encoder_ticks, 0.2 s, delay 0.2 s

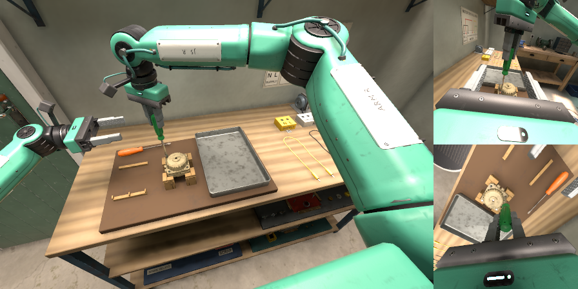R joints 110 9 -99 79 -71 89 -70, 609 42 267, 2 -1 -100, 66 75 0, 21. L joints 52 48 -47 93 148 -58 104, 618 152 259, 0 -100 2, -100 0 0, 75. Torso joints 586. Base. Camera 136 -20 583, 71 -19 -68, -26 -97 0
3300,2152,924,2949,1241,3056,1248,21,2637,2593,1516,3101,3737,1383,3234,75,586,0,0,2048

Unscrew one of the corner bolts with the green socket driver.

3316,2150,933,2935,1261,3070,1232,0,2639,2594,1516,3102,3737,1383,3236,75,585,0,0,2048
